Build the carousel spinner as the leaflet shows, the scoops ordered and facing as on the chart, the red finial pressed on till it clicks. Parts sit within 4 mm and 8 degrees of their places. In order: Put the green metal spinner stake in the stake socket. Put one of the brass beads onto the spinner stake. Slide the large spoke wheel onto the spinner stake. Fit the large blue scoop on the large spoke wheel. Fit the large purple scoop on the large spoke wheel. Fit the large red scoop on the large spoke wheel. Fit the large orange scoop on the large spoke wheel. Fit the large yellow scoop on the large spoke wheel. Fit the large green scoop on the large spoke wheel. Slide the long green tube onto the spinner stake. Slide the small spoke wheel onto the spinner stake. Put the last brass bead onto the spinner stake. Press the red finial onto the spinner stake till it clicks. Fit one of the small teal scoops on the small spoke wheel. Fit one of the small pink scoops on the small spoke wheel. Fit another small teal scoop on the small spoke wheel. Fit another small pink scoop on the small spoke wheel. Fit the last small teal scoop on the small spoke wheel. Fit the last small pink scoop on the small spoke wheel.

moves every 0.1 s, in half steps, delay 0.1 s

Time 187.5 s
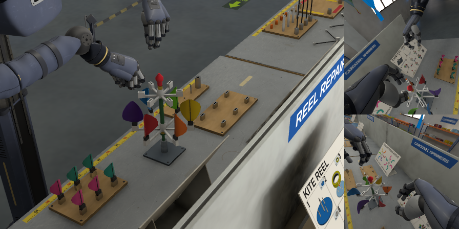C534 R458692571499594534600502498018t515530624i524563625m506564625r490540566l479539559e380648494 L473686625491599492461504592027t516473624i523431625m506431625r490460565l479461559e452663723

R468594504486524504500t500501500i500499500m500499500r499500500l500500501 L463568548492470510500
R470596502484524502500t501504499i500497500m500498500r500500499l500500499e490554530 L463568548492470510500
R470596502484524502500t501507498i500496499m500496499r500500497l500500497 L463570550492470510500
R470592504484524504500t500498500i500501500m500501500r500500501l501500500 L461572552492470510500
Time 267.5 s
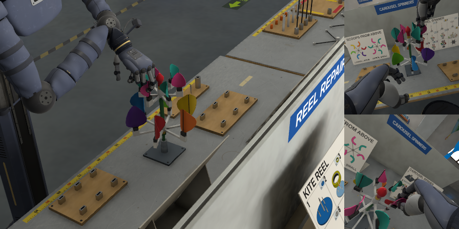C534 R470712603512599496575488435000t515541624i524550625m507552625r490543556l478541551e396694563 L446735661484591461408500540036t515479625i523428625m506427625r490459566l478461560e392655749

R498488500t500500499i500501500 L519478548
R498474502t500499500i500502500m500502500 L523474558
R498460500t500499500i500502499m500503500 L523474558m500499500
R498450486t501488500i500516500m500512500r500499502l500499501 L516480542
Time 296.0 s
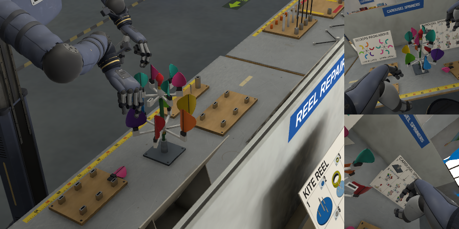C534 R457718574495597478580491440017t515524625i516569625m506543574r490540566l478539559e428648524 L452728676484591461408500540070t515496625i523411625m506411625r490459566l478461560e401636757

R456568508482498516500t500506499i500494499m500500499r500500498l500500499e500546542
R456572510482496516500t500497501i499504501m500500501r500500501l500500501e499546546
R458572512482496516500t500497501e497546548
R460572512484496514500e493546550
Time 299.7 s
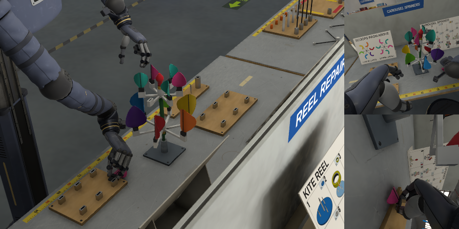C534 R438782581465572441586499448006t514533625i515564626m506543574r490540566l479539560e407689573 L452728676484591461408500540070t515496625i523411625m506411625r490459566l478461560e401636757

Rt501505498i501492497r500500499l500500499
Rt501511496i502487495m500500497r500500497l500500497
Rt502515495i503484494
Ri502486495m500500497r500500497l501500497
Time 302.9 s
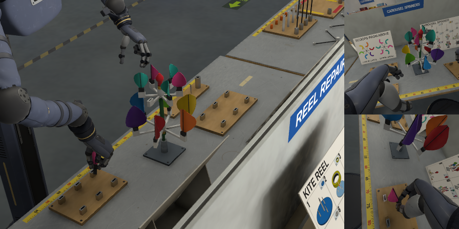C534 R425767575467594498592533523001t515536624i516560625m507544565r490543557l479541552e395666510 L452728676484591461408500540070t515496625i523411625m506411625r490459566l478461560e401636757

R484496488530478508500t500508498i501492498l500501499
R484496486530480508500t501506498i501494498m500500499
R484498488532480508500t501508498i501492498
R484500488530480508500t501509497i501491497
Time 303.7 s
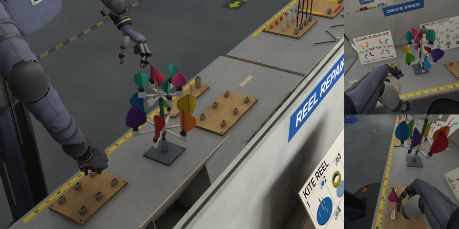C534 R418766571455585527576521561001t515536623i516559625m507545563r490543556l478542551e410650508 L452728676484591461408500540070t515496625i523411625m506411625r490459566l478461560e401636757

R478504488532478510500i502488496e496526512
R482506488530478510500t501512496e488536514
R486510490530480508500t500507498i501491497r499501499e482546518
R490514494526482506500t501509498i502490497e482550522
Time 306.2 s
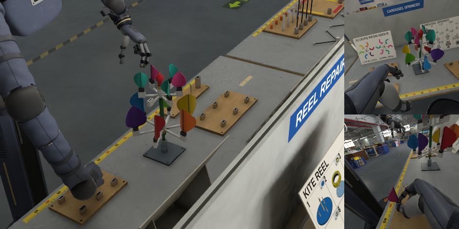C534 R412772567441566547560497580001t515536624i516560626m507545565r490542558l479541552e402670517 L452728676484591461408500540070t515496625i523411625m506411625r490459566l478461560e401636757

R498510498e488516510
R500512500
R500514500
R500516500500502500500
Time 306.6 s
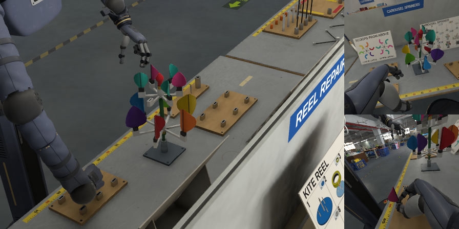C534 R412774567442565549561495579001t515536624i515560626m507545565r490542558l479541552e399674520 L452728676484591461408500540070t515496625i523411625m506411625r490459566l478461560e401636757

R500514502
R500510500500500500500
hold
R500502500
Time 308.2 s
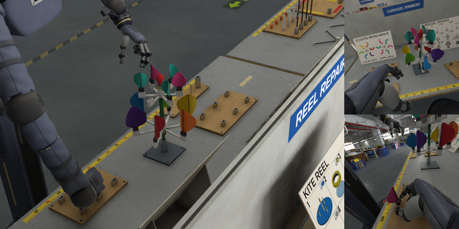C534 R412777567442565549561495579015t516526624i515568626m507544567r490541560l478540553e399677523 L452728676484591461408500540070t515496625i523411625m506411625r490459566l478461560e401636757

Rm499500502l500500502
R504498498m500500502r500500502
R508494496i500499500m500499503r500500502l500500502
R516484488m500500502
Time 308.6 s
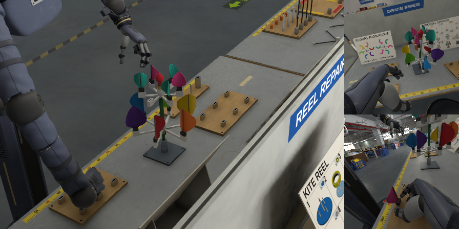C534 R412777567442565549561495579016t515525624i515570625m506543571r490541564l478539557e399677523 L452728676484591461408500540070t515496625i523411625m506411625r490459566l478461560e401636757

R520476482m500500502r500499501l501500502
R520476482m500501502
R516482486
hold
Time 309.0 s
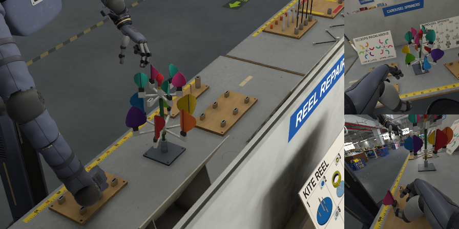C534 R416773564442565549561495579016t515525624i515569625m506542573r490540566l479539560e401674520 L452728676484591461408500540070t515496625i523411625m506411625r490459566l478461560e401636757

hold
hold
Rt500499500i500502501m500500501
Rt499491502i500511502m499501510
Rt499478502i501522502m498514534
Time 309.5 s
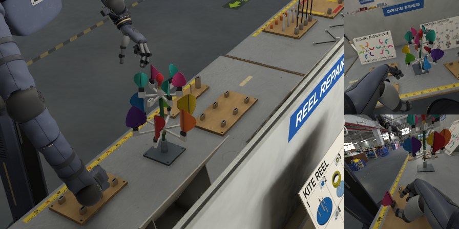C534 R417772563442565549561495579017t515525624i515570625m506543574r490540566l479539560e401673520 L452728676484591461408500540070t515496625i523411625m506411625r490459566l478461560e401636757

Rt500469499i505528499m499543547
R500498500t501472497i507521498m500555539
Ri506515497m502546517
Ri504507498m502525501
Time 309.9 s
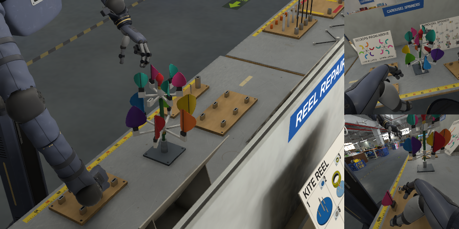C534 R417772563442565549561495579080t515495625i519599626m505580623r490540566l479539560e401673520 L452728676484591461408500540070t515496625i523411625m506411625r490459566l478461560e401636757

Rm501511498
Rm500505499
hold
hold
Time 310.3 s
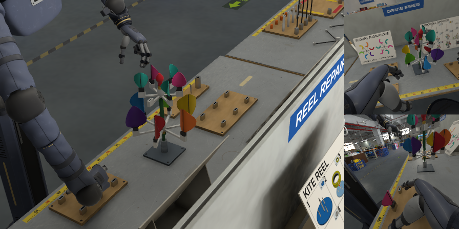C534 R417771563442565549561495579096t516488623i523606624m506607625r490540566l479539560e401673519 L452728676484591461408500540070t515496625i523411625m506411625r490459566l478461560e401636757

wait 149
R500498500498504500500t499511501i500490501m500494500
R498494500494508500500t499517501i500484501m500487500
R498486500490514498500t500515501i501486501m500487500
R496480500486522498500t500513500i501488500m500488500
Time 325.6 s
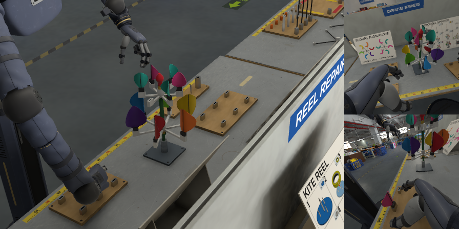C534 R417771563444566550564497577079t515501624i523593625m506597625r490540566l479539560e400671517 L452728676484591461408500540070t515496625i523411625m506411625r490459566l478461560e401636757

R496476500484526498500t500514500i500488500m500488500
R494474502482528498500t500514500i500488500m500488500
R494472504480530496500t500512500i500488500m500488500
R494474504480532496500t500510500i500488500m500488500
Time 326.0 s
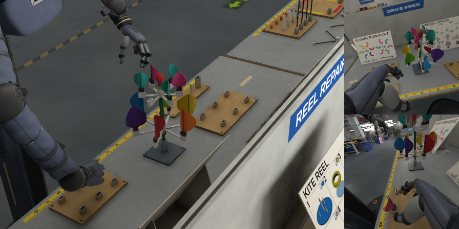C534 R416766563455573550578505562049t515517624i524578625m506582625r490540566l479539560e394661506 L452728676484591461408500540070t515496625i523411625m506411625r490459566l478461560e401636757

R494478504480530498500t500509500i500488500m500488500
R492480504482528498500t500509500m500488500
R494482504482528496500t500505500i500495500m500490500
R492484504482530496500t500503500i500497500m500495500
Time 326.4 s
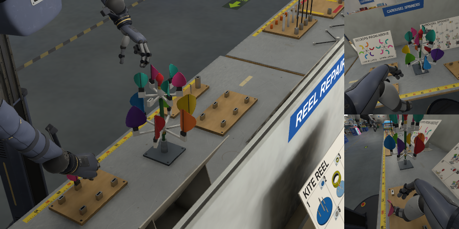C534 R415761564467581548590511542023t515528625i524565626m506567625r490540566l479539560e384654498 L452728676484591461408500540070t515496625i523411625m506411625r490459566l478461560e401636757

R492484504480530498500m500499500
R492484506480530498500t501506498i499496499m500498499r500500499l500500499
R494486506480530496500t500502500i500498500m500499500r501500500l500500499
R492488504480528496500t501506498i500497499m500496499r500500499l500500499
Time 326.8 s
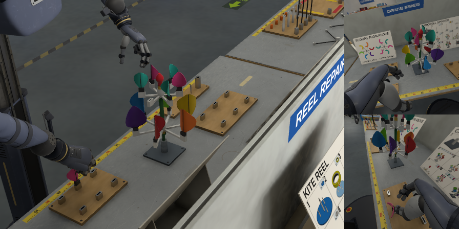C534 R414758565479588541597514519015t515532624i523561625m506563625r490540566l479539559e370654496 L452728676484591461408500540070t515496625i523411625m506411625r490459566l478461560e401636757

R492490504480530498500t500499500i501500500m500499500r500501500l500500501
R494490508480532498500t500499500i500502500l500500501
R494492508480530496500m500501501r500500501
R494494508480528496500t500499501
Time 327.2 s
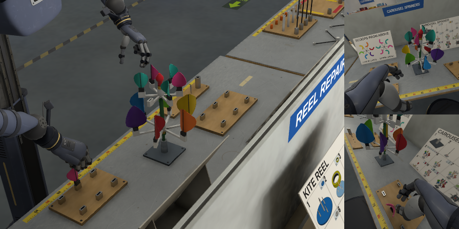C534 R413756566488594531599514495014t515532623i524562625m506561625r490541566l478539560e358658498 L452728676484591461408500540070t515496625i523411625m506411625r490459566l478461560e401636757

R494496508480528498500
R492496508480528498500
R492498508480530496500
R492500508480530496500e496542534
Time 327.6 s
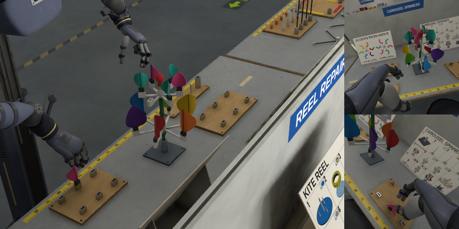C534 R412755567495598519596510472016t515532624i524563625m506562626r490540566l478539560e354665503 L452728676484591461408500540070t515496625i523411625m506411625r490459566l478461560e401636757

R492502510480530498500
R492504510480528498500
R494508506484524498500
R494512506488518498500
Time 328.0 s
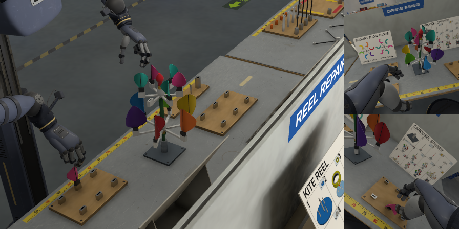C534 R411756568500600505587503451016t515532624i524563625m506562626r490540566l478539560e353674511 L452728676484591461408500540070t515496625i523411625m506411625r490459566l478461560e401636757

R498512504492512500500
R498512502
R500506500498502500500
hold
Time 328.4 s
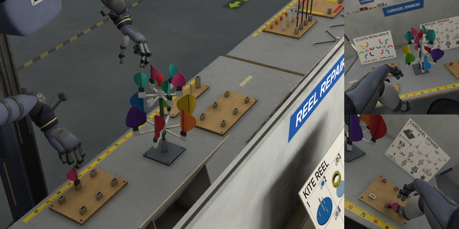C534 R410758569500600500583500445016t515532624i524563625m506562626r490540566l478539560e353679516 L452728676484591461408500540070t515496625i523411625m506411625r490459566l478461560e401636757

hold
hold
R500512500
R500526500
R498536500
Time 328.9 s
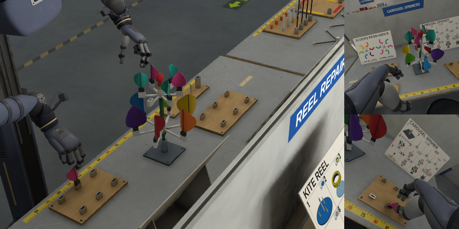C534 R410759569500600500583500444016t515532624i524563625m506562626r490540566l478539560e353679517 L452728676484591461408500540070t515496625i523411625m506411625r490459566l478461560e401636757

R498540500e508510512
R500532500500502500500
R502520500
hold
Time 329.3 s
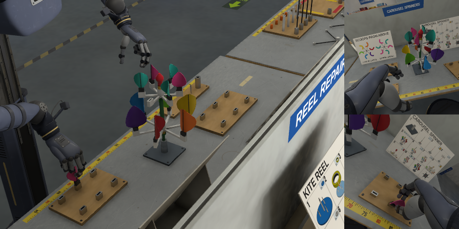C534 R410767569500600500583500444016t515532624i524563625m506562626r490540566l478539560e354682520 L452728676484591461408500540070t515496625i523411625m506411625r490459566l478461560e401636757

R500502500
Rt500504500i500497500m500495500
Rt500505500i500496500
Rt500505500i500496500m500494500
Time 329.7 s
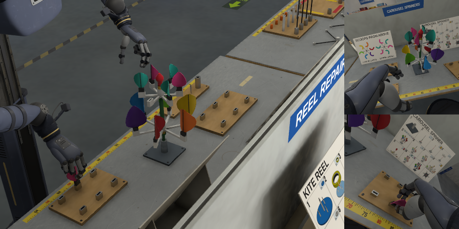C534 R410768569500600500583500444014t515532624i524562625m506561626r490540566l478539560e354682520 L452728676484591461408500540070t515496625i523411625m506411625r490459566l478461560e401636757

Rt500504500i500496500m500494500
Rt500504500i500496500m500494500
Rt500504500i500495500m500495499
Rt500504500i500495500
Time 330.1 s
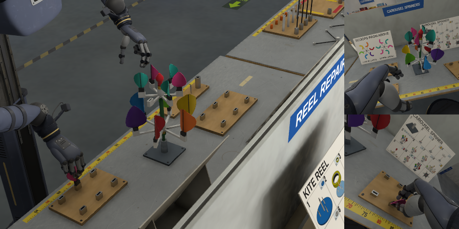C534 R410768569500600500583500444002t515538624i524557625m506553626r490540566l478539560e354682520 L452728676484591461408500540070t515496625i523411625m506411625r490459566l478461560e401636757

Rt499500500i500495500m500499500
Rt500504498i499499499m500497498r500500499
Rt501508497i499498499m499495498r500500497l501500498
Rt501509497i499499499
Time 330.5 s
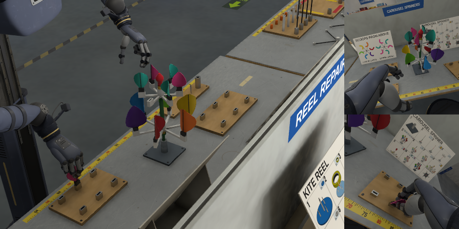C534 R410768569500600500583500444000t515539625i524552625m506552626r490540566l478539560e354682520 L452728676484591461408500540070t515496625i523411625m506411625r490459566l478461560e401636757

R500498500t501509497i499498499m499494498r500500497l501500497
R498490500t501510496i499496498m500493496r500500497l501500497
R500480500r500500497
R502460502t501511496r500500497l500500498
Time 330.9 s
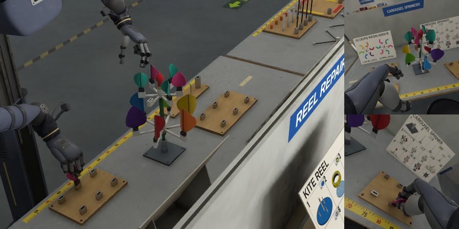C534 R410767569500600500583500444000t515541624i523553625m506552626r490540562l479539557e354682520 L452728676484591461408500540070t515496625i523411625m506411625r490459566l478461560e401636757

R506440504r500500497l500500498
R516422510500498498500t501513496i499496498m499493497l500500498e506488484
R526414516t501514495i499494498m499492496r500501497l500501498e516494490
R538412522498500498500t501515494i499493497l500501498e524504500
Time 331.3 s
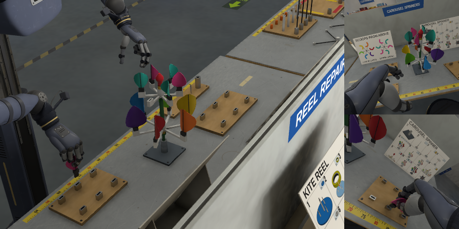C534 R412755570501600500583499444000t516541624i523553625m507551625r490540559l479539554e354679517 L452728676484591461408500540070t515496625i523411625m506411625r490459566l478461560e401636757

R546416527498500498500m499491495e532514512
R552422531r499501499l500501499e540520520
R556428531498498498500e548524527
R562430535t500512495i498495498m499492496r500502499l500501499e558528535
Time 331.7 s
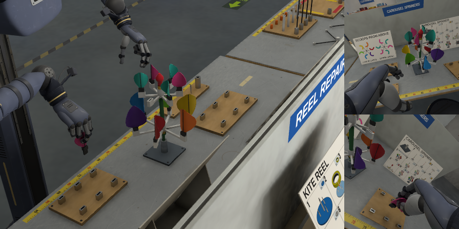C534 R421737575502600499583498444000t516542624i524552625m507551625r490541557l479540552e360681518 L452728676484591461408500540070t515496625i523411625m506411625r490459566l478461560e401636757

R566428539t500510497i499496499m499494497l500501499e568528543
R570428541500500498500e577526551
R574432541498500496500e581522555
R572438541e583514555
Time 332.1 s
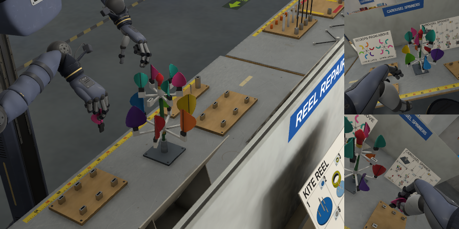C534 R436721583504600499583496445000t516541624i524553625m507551625r490543556l478542551e375687527 L452728676484591461408500540070t515496625i523411625m506411625r490459566l478461560e401636757

R570442541498498498500
R572446541
R576450543500498498500
R581458545500500496500
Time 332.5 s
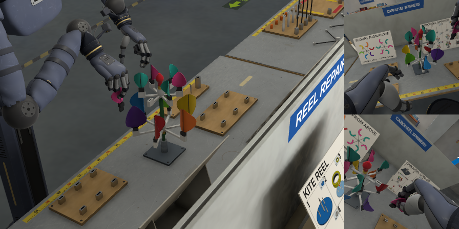C534 R452708592505600497584494446000t516541624i524553625m507551625r490543556l478542551e393689539 L452728676484591461408500540070t515496625i523411625m506411625r490459566l478461560e401636757

R579468545
R564490537498500498500t500511496m499493496e552484539
R546508527t500513495i498495498m499492496
R526518516500498498500t500514494i498494497
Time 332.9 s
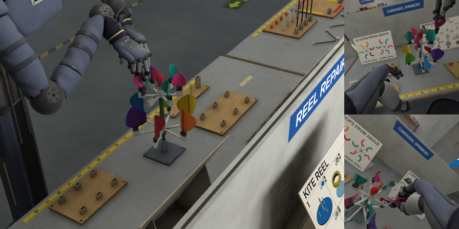C534 R468702601506600496584493446000t516541624i524553625m507551625r490543556l478542551e407686551 L452728676484591461408500540070t515496625i523411625m506411625r490459566l478461560e401636757

R510518506t500515494i498493497m499491495
Rt500512495i499495498m498492496
Rt499509496i499496498m498493496
R500500500
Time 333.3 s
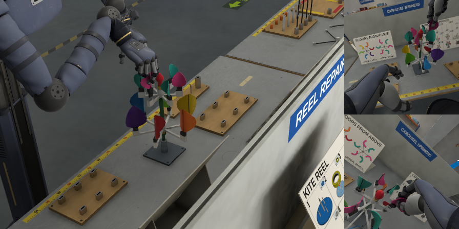C534 R472705603507600496584492447000t516542624i524553625m507551625r490543556l478542551e408686552 L452728676484591461408500540070t515496625i523411625m506411625r490459566l478461560e401636757

Rm500494497
Ri499496499
R498502500500496500500
R498502500500492500500
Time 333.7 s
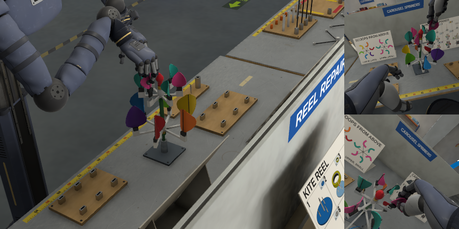C534 R472705603507600496584492447000t515541624i523553625m506551625r490543556l478542551e408686552 L452728676484591461408500540070t515496625i523411625m506411625r490459566l478461560e401636757

R498504500498484498500
R498504500496478498500
R498504500496482500500
R498502500498488500500
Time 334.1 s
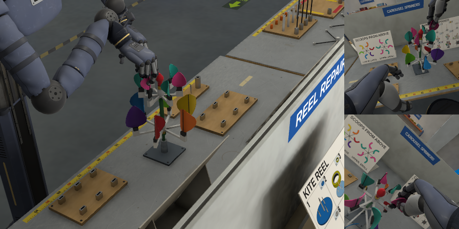C534 R471706603508600495589490456000t515541624i523553625m506551625r490543556l478542551e407686549 L452728676484591461408500540070t515496625i523411625m506411625r490459566l478461560e401636757

hold
R500500500500498500500
hold
hold
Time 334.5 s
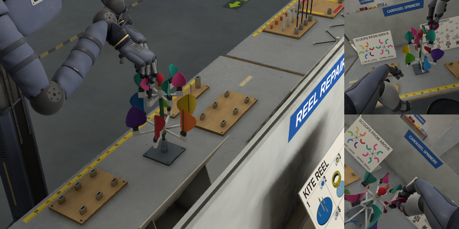C534 R471706603508600495592490462000t515541624i523553625m506551625r490543556l478542551e407685547 L452728676484591461408500540070t515496625i523411625m506411625r490459566l478461560e401636757

hold
R500500498
R500500498500500498500
hold
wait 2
